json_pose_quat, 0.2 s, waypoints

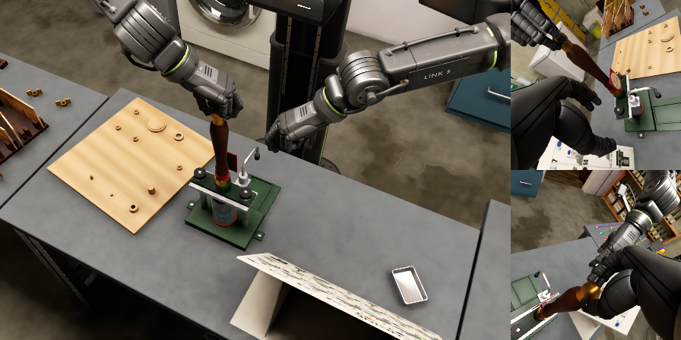R 487 39 394, 0 0 -100, -42 91 0, 22, tips 13 22 104, 20 56 105, 5 56 105, -8 34 55, -18 33 49. L 439 170 321, 0 -1 -100, -50 87 -1, 50, tips 12 -8 104, 20 -70 106, 5 -71 105, -8 -34 56, -18 -33 50. Base. Camera 964 340 985, -53 -25 -81, -45 89 2
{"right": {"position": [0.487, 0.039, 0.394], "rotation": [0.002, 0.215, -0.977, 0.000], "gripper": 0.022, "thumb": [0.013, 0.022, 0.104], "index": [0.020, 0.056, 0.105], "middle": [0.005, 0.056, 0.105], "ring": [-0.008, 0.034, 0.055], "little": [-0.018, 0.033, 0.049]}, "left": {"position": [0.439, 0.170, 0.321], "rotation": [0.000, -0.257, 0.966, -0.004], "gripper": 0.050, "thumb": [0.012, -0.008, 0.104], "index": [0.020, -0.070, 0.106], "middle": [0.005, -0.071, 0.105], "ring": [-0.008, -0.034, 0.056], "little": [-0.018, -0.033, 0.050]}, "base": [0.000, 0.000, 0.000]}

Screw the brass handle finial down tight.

{"right": {"rotation": [0.001, 0.066, -0.998, 0.002], "gripper": 0.004, "thumb": [0.015, 0.051, 0.093], "index": [0.018, 0.042, 0.101], "middle": [0.004, 0.043, 0.099], "ring": [-0.008, 0.034, 0.051], "little": [-0.018, 0.033, 0.046]}, "left": {"position": [0.439, 0.169, 0.321], "thumb": [0.013, -0.008, 0.104], "middle": [0.005, -0.070, 0.105], "little": [-0.017, -0.032, 0.049]}}
